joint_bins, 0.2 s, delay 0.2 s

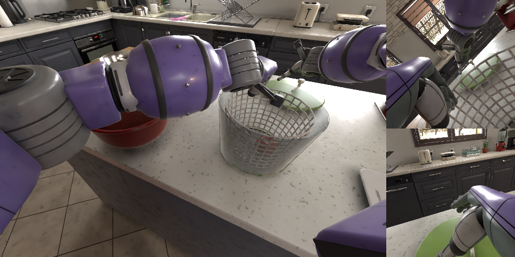R joints -40 128 23 53 -121 22 -43, 671 -637 91, 68 -1 -74, 16 -98 16, 96, tips 15 -12 123, 21 106 124, 4 106 125, -13 107 122. L joints 120 -12 -90 76 42 -42 48, 509 -339 151, 36 -31 -88, -42 79 -45, 0, tips 21 -44 80, 18 -45 124, 6 -44 74, -10 -40 66. Torso joints 405. Camera 173 -27 391, 69 -24 -68, -33 -94 0

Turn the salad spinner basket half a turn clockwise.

128 128 128 128 128 128 128 255 128 128 128 128 128 128 128 128 128 128 128 128 131 121 125 119 155 144 98 0 128 128 128 128 128 128 128 128 128 128 128 128 128
